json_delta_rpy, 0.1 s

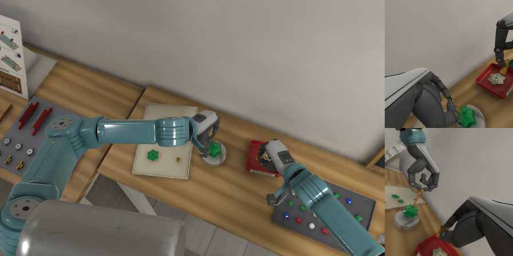R 490 -93 1021, 11 41 -91, 75 56 34, 0, tips 15 38 124, 16 55 125, 6 45 62. L 486 60 1027, 1 -20 -98, -100 2 -2, 2, tips 18 -34 106, 19 -58 108, 6 -44 66. Base. Camera 68 -161 2038, 37 25 -89, 45 -89 -7

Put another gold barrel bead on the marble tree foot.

{"right": {"grip": 0.01}, "left": {"position": {"x": -0.3, "y": 0.9, "z": -3.4}, "grip": 0.00}}
